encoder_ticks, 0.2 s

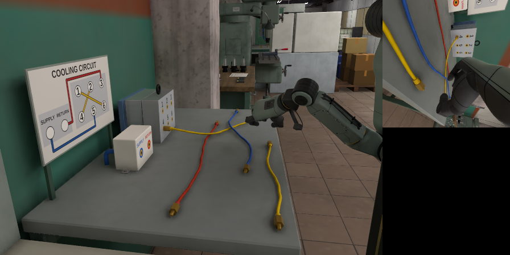R joints -74 -12 143 -47 -90 -21, 344 255 916, 65 -37 -66, 50 87 1, 27, tips 22 25 129, 22 88 130, 8 53 89, -13 48 80. Torso joints 581. Base. Camera -711 792 1277, 93 -21 -30, -23 -97 -3
1203,1907,3669,1514,1026,1814,27,22,25,129,22,88,130,8,53,89,-13,48,80,581,0,0,2048

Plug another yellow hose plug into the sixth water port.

1148,1858,3676,1499,1053,1824,27,22,25,129,22,88,130,8,53,89,-13,48,79,581,0,0,2048
